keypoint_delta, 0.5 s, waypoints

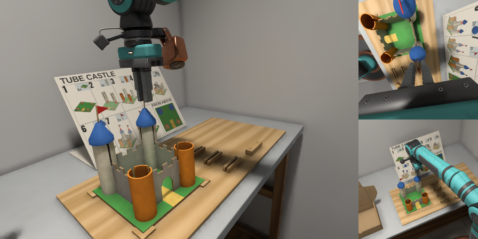R -94 102 503, 0 100 0, -75 0 67, 16. Camera 313, -2 32 95, 100 7 0

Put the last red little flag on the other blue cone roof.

R501480500499501500499500500
